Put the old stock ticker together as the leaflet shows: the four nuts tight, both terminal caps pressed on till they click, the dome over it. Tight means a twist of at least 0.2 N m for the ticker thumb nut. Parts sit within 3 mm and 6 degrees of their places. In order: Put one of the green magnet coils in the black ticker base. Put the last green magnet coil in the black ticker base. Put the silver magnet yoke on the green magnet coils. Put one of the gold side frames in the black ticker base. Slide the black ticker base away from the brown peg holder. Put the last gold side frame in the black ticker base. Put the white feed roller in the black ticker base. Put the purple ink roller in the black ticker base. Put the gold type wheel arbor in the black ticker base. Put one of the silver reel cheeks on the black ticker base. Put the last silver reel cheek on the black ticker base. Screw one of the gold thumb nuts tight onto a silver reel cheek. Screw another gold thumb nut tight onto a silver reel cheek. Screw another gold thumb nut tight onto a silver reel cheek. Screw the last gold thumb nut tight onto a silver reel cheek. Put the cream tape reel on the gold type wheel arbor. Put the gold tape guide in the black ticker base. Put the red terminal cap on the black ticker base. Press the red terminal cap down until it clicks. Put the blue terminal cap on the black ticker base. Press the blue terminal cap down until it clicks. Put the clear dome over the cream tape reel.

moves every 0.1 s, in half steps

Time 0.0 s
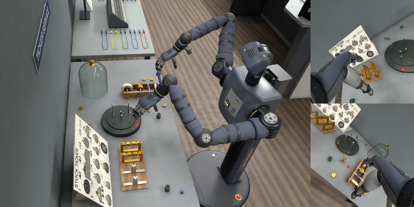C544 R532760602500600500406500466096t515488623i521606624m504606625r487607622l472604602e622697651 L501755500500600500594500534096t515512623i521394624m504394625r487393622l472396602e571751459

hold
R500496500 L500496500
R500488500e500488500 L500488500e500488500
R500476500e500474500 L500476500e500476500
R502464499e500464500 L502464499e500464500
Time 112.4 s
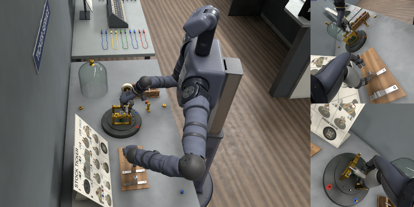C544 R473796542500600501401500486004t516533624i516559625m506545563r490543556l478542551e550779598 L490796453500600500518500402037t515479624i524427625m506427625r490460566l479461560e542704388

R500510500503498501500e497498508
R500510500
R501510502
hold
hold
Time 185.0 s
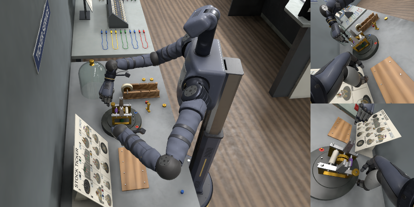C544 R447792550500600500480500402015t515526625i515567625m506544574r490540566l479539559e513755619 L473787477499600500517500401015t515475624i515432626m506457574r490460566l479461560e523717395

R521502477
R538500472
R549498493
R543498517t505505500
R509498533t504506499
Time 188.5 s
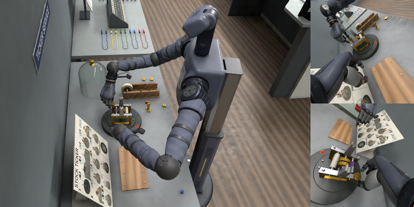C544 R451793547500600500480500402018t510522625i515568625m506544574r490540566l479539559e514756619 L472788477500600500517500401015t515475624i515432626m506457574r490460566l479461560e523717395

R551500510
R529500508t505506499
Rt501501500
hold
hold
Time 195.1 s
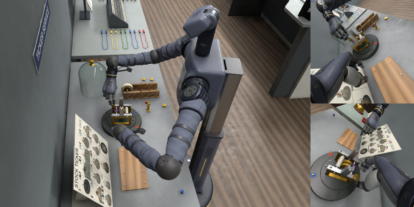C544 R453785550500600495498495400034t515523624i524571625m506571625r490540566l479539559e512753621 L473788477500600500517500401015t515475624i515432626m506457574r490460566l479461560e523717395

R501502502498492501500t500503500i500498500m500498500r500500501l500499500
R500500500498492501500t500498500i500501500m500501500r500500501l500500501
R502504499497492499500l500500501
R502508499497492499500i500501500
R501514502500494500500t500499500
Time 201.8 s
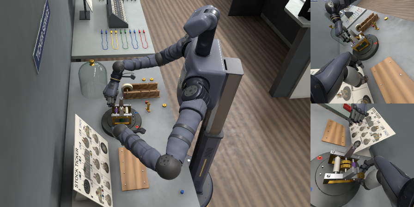C544 R453792549501600493461494408016t511531624i523559624m507564626r490541557l478541551e521758623 L473787478499600500517500401015t515475624i515432626m506457574r490460566l479461560e523717395

R492498501500538500500
R490498502499534498500t508523492i499494498m499486494r500501500
R492498501499522498500t503508498i499498499m499495498
R494498502500506500500t500499500i499501500m500501500r500499500
R493498503501482504500t500498500i499502500m500502500r500499500
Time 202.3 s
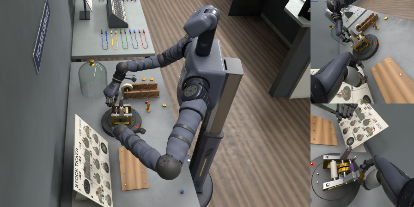C544 R453792549501600492447494416019t510529624i524561624m507565626r490541556l478542551e524760623 L473787477499600500517500401015t515475624i515432626m506457574r490460566l479461560e523717395

R493500503501458504500t501497500i499503500m500503500
R495500504501436504500t500497500i499504500m500504500
R499500503500422504500t502493500i500508501m500505500r500499502l500499501
R503500501500434504500t503495501i500510501r500499506l501497503
R504500500499458503500t504497501i500506501r500499505l500499504
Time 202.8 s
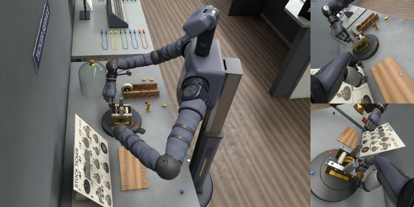C544 R452792550500600493501493400034t513522624i524572625m507571626r491540560l478540553e514754621 L473788478500600500517500401015t515475624i515432626m506457574r490460566l479461560e523717395

R504500500501480502500i500501500l500499503
R503498501500494500500t502501500i500498500m499500500r500500502l500500502
Rr500500502l500500502
R501500502500500500500t500506499i500497500m499495499r499500504l501500504
Rt500513499i500489500m500487499
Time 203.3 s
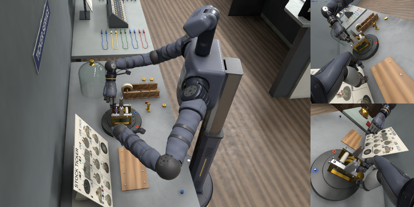C544 R453792550500600493506493400028t515525624i524569625m506568625r490540565l479539558e513754621 L473788478500600500517500401015t515475624i515432626m506457574r490460566l479461560e523717395

Rt500512500i500489500
R500500500t500502500i500496500m500499500
Rt501510496i499500498m500497497r500501499l500500499
Rt502522491i498494497m499491495r500500497l500500497
Rt503529487i498489495m499486493
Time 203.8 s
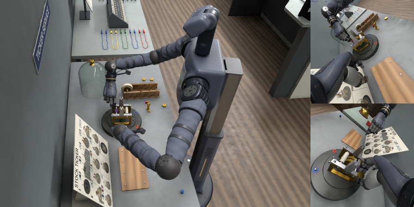C544 R453793550500600493506493400017t515532623i523563624m506564625r490540564l479540557e513754621 L473788478500600500517500401015t515475624i515432626m506457574r490460566l479461560e523717395

Rt503527489r500500497l501501498
R499498498500502500500t503528489i498487496m500484494r500500497l501501498
R499498498500514500500t502527489l501501498
R499498498499528498500r500500497l500500498
R497498499499534498500t502528488i499489496m499485493l500500498
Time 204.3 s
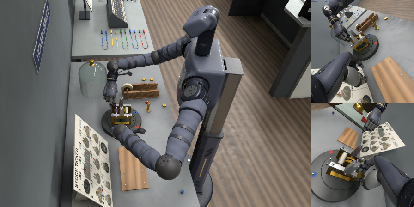C544 R453792550501600493492493401016t514532623i523561624m507564625r490540560l479541554e515755622 L473787478500600500517500401015t515475624i515432626m506457574r490460566l479461560e523717395

R495498498499536498500t504528488r500501497l500500498
R495498498499536498500
R493498499499536498500i498491497m499483492r500501498l500501498
R491498499499536498500
R491498499500536500500t509529488i498493497r500501499
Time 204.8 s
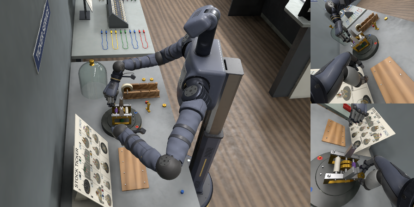C544 R454792549501600493461493408015t509532623i524559624m507565625r490541557l478542551e521757624 L473787478499600500517500401015t515475624i515432626m506457574r490460566l479461560e523717395

R489498500502536499500
R487498501501534497500t512529488r500501499
R488498503500524500500
hold
Rt514530487i498494498m498482491r500501499
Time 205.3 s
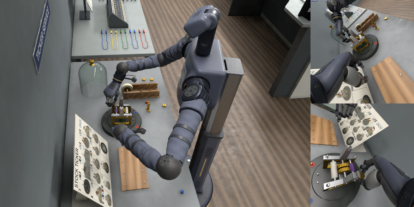C544 R453793549501600493444495417015t509532623i524559623m507565625r490542556l478542551e524760624 L473787477499600500517500401015t515475624i515432626m506457574r490460566l479461560e523717395

hold
R498502501500500500500
hold
Rt513529487i498491496
hold
R500500500500500500500
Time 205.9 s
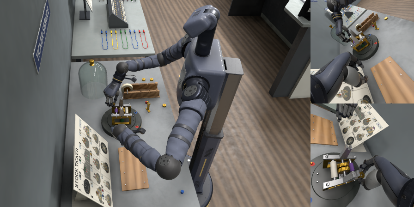C544 R453793550501600493444494417014t511532623i525560624m506564625r490543556l478542551e524759624 L473787478500600500517500401015t515475624i515432626m506457574r490460566l479461560e523717395

Rt514529487i497491497
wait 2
Rt513528489
Rt507514496i499496499m500492497
Rt499500500i500501500m500499500
Rt500499500i500502500m500501500
Rt500498500i500503500m500502500
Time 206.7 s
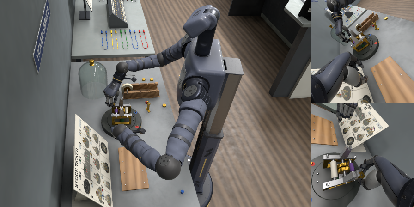C544 R453792550501600493445494417018t510531624i525561624m506566625r490543556l478542551e524759624 L473787478500600500517500401015t515475624i515432626m506457574r490460566l479461560e523717395

Rt501497500i500504500m500503500
Rt502490500i500510501m500509500r500499502l500499502
Rt503490500i500510501r500499504l500499503
Rt503494501i499506501m500503500r500497505l501497504
Rr500499506l501499505
